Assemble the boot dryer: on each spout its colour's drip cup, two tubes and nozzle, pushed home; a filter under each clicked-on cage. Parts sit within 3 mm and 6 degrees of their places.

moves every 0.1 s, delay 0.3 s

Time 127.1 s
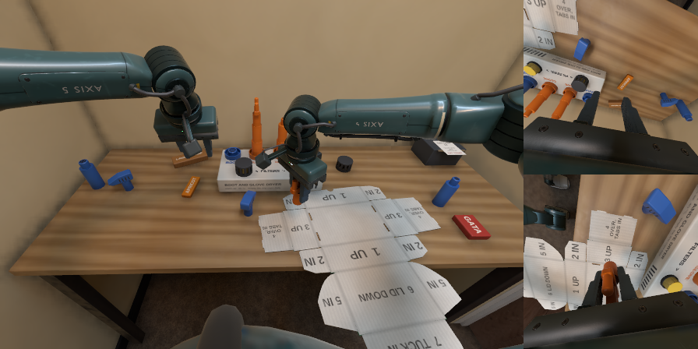C541 R521605350507600505448500585024e585538317 L462583362496593536401500489039e406521296 E492541

B505512493
B504509495
B502506497
B501504498
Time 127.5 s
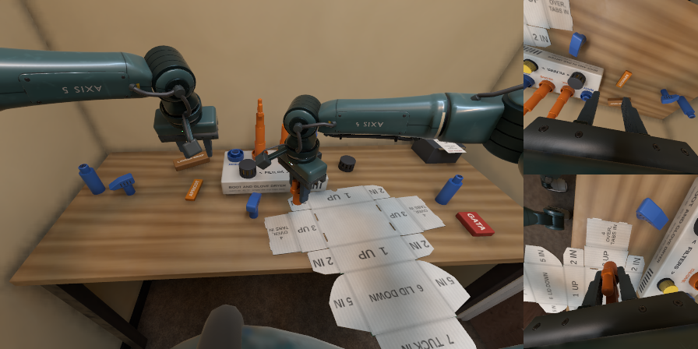C541 R521605350507600505448500585024e585538317 L462583362496593537401500489039e406521296 E492541

B502502499
B511502499
B526504497
B541507494
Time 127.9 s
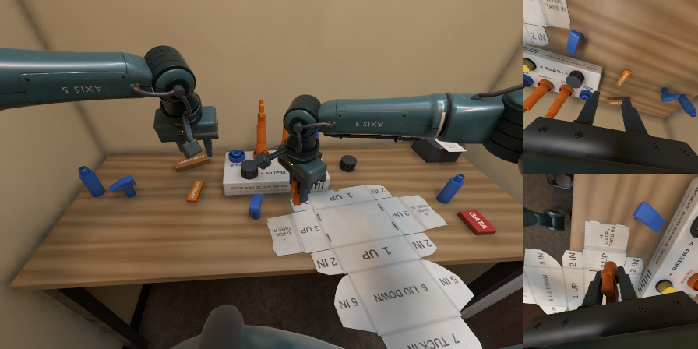C541 R521606350507600505448500585024e585538317 L462583362496593536401500489039e406521296 E492541

B552510493
B557511493
B556510493
B550509493
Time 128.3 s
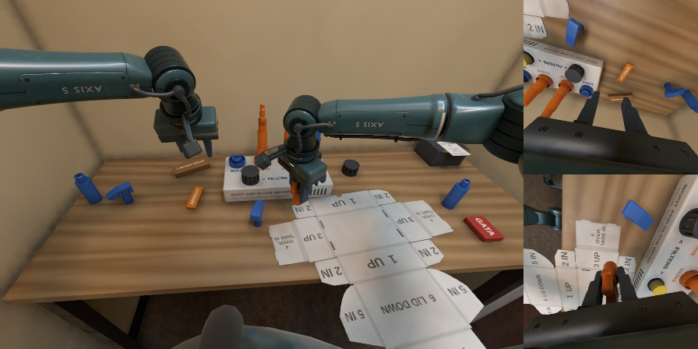C541 R521605350507600505447499585024e584539318 L462582362496593537401500489039e406521296 E492541

B539507495
R500499498 B525504497
hold
hold
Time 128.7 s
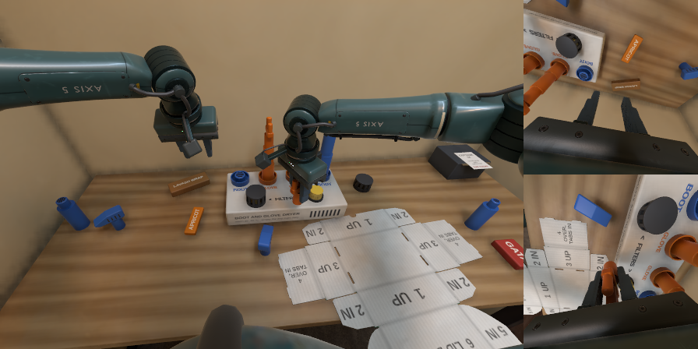C541 R521606350507600504448500585024e585538316 L462583362496593536401500489039e406521295 E492541

hold
hold
hold
hold
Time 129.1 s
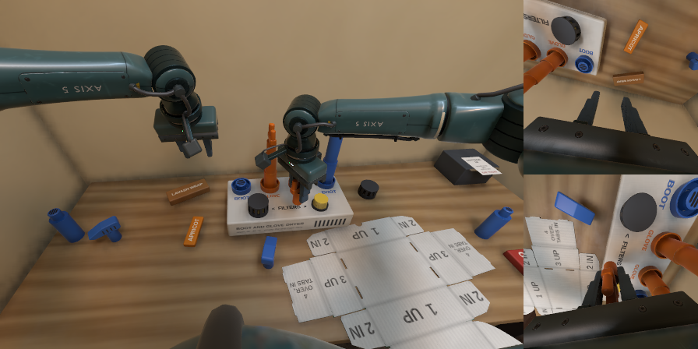C541 R521606350507600504448500585024e584539317 L462583362496593536401500489039e406521296 E492541

hold
R500497502500498500500 L495501499500497500500
R501493505500495500500 L490503499500494500500
R501486510500490500500 L481505497500489500500
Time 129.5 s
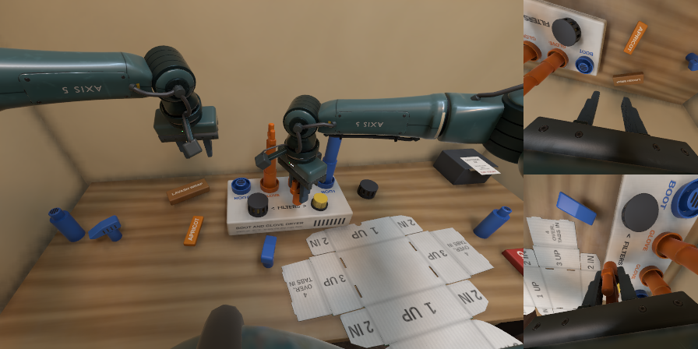C541 R521606350507600505448500585024e584539317 L462583362496593537401500489039e406521296 E492541

R502481514500485500500 L474507496500485500500
R502478516500483500500 L469508495500482500500
R503477516500482499500 L468509495500480500523
R503477517500482499500 L468509495499480500500
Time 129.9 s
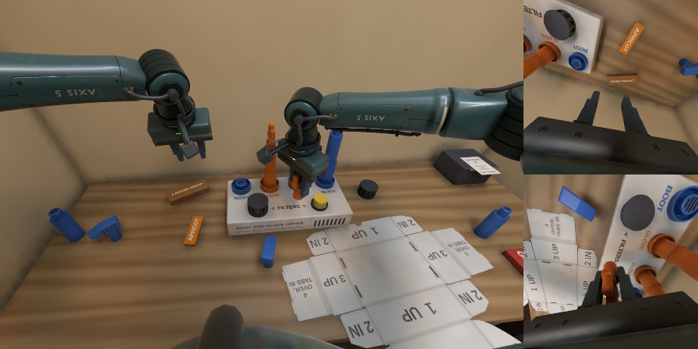C541 R521602353507600505439500579024e584537317 L457584361492593536403500477039e404521295 E492541

R503476518500482500500 L468509494499481500500
R502477517500482500500 L468508494500481500500
R503477517500481500500 L468509494500480500500
R502478517501482500500 L468509494500480500500
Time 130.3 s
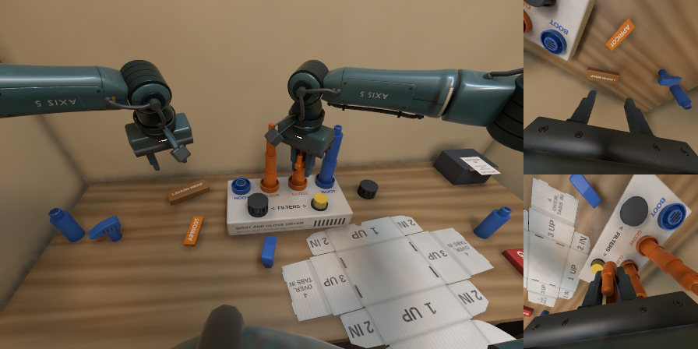C541 R522592360506600507421500561024e584534317 L444588359482593532413500451056e399522292 E492541

R503479517501482500500 L468508494500481500500e492501494
R503482517500482499500 L468508494500481500500
R502486517500482499500 L469508494500481499500
R502493517500482500500 L469509494499480499500
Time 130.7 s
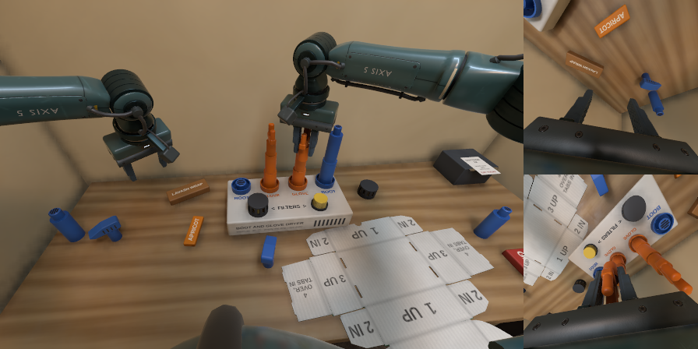C541 R523583367503600509407500538024e582531317 L430591357474593525430500428062e395524289 E492541

R503499517501481500500 L468509494499480500500
R503503516500483500500 L469509494500481500500
R502504514500485500500 L469509494500481500500
R501504510500489500500 L469509494500480500500
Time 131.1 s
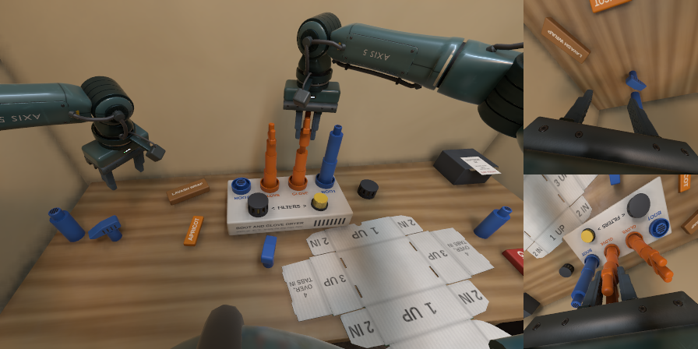C541 R524578374501600510401500512024e579529318 L417595354469594517453500412062e391525286 E492541

R501503506501493500500 L469508494500480500500
R501502503501496500500 L469508493500481500500
L469509493500481500500
R500500500 L470509494500481500500
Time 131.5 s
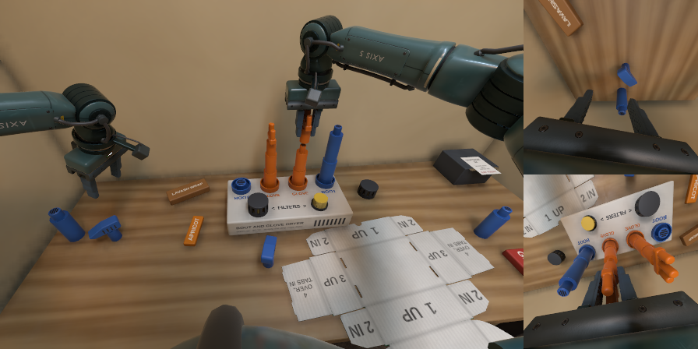C541 R525579379499600510400500493024e577531319 L404599352466594507480500402062e388528284 E492541

L470508494500481500500e497504498
L470508494500481500500e497505498
L470508494500481500500e498506500
L470509493500481500500
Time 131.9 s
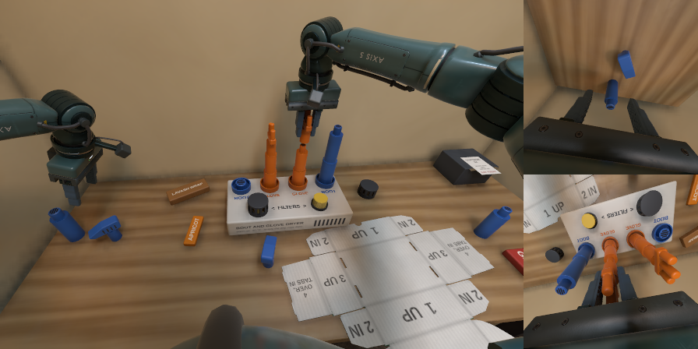C541 R525579380499599511400500491024e577531319 L391602349465594497508500400062e385531283 E492541

L470509494500481500500
L472508494500481500500
L475507495501483500500
L482505496501488500500
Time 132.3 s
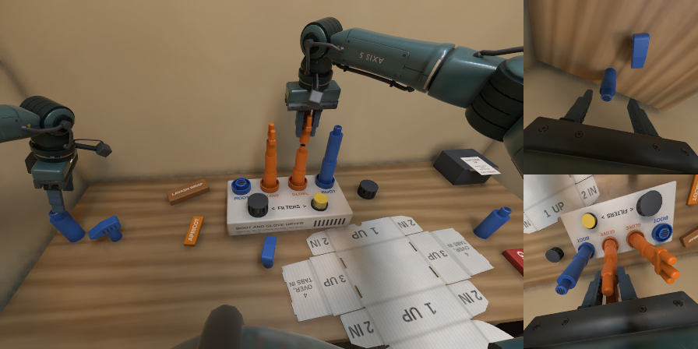C541 R525580380499599511400500491024e577531319 L378606347468594488535500406062e384533282 E492541

L489503498500493500500
L495501499500497500500
L498501500500499500500
hold
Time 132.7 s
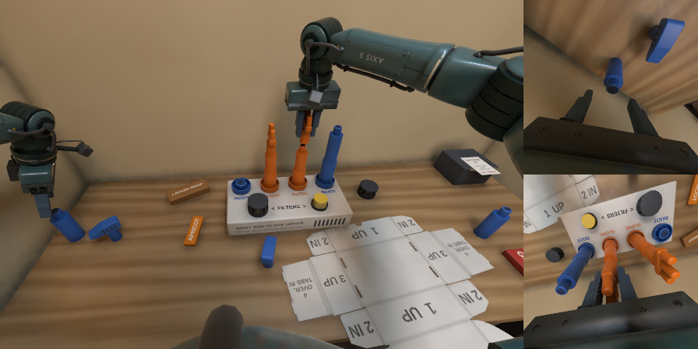C541 R525580380499599511400500491024e577531319 L369609345471594482554500416062e384537282 E492541

L500500500
R500501501
R499504502500499500500
R499509503500498500500
R499511502
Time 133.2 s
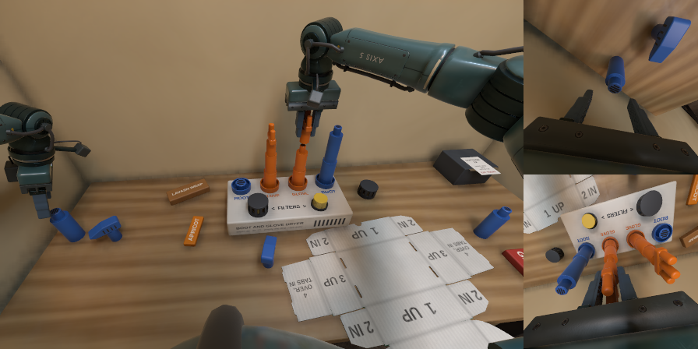C541 R525580380499599511400500491024e577531319 L368609345472594481556500417062e384538283 E492541

R500510501
R500509500
R500508500
R500508500
